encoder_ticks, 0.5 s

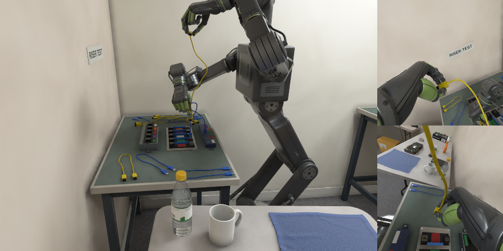R joints 60 16 -61 101 79 -76 7, 372 90 194, -31 9 -95, 29 96 -1, 0, tips 15 35 124, 17 57 125, 7 44 64, -10 42 56, -22 41 51. L joints 114 58 -50 126 -94 92 -109, 377 170 552, 37 -34 -87, -92 2 -40, 12, tips 15 -32 124, 24 -60 126, 6 -60 125, -11 -43 56, -22 -42 51. Torso joints 455. Base. Camera 500 1186 553, -10 -93 -35, -99 11 -1
2735,2227,1356,3199,2950,1189,2129,0,15,35,124,17,57,125,7,44,64,-10,42,56,-22,41,51,3340,2711,1479,3478,979,3091,808,12,15,-32,124,24,-60,126,6,-60,125,-11,-43,56,-22,-42,51,455,0,0,2048

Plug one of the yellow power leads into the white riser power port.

2733,2335,1411,3098,3111,1122,1856,0,17,46,121,18,47,121,7,45,62,-11,43,56,-22,42,51,3198,2642,1380,3534,816,3007,960,0,16,-44,120,23,-54,123,5,-53,122,-11,-43,55,-21,-41,52,455,0,0,2048
